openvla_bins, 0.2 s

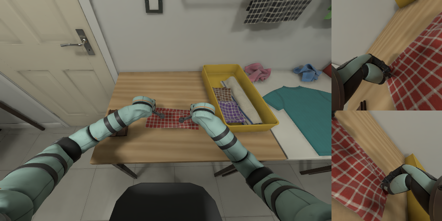R 141 30 640, 4 55 83, 9 -83 55, 0, tips 15 39 103, 18 47 105, 4 42 103. L -72 4 659, -2 55 84, -9 83 -55, 0, tips 11 -41 101, 19 -46 105, 2 -47 105. Base. Head 0 46. Camera 550, 0 -59 -81

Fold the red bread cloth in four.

128 127 126 131 127 129 0 128 128 128 128 128 128 128 128 128 128 127 126 131 129 127 0 128 128 128 128 128 128 128 128 128 128 128 128 128 128
